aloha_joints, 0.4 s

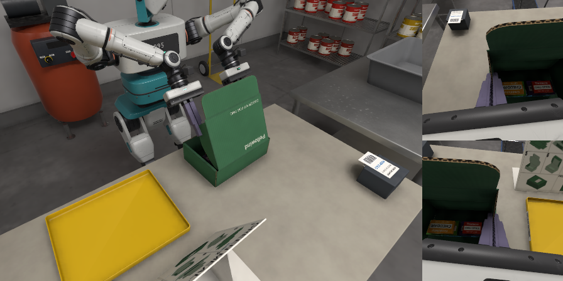R joints 131 21 -127 111 -105 57 99, 559 -96 188, 66 -1 -75, -6 -100 -4, 2. L joints 125 36 -120 117 -112 65 93, 555 158 189, 66 4 -75, 11 -99 4, 3. Torso joints 283. Base. Camera 1111 -498 734, -59 48 -65, 63 78 1
[2.176, 0.634, -2.093, 2.040, -1.959, 1.141, 1.631, 0.02, 2.287, 0.370, -2.218, 1.944, -1.839, 0.987, 1.730, 0.02, 0.283, 0.000, 0.000, 0.000]

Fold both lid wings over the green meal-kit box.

[2.095, 0.671, -2.167, 2.198, -2.218, 1.136, 1.821, 0.00, 2.183, 0.400, -2.242, 2.108, -2.135, 1.039, 1.972, 0.00, 0.281, 0.000, 0.000, 0.000]
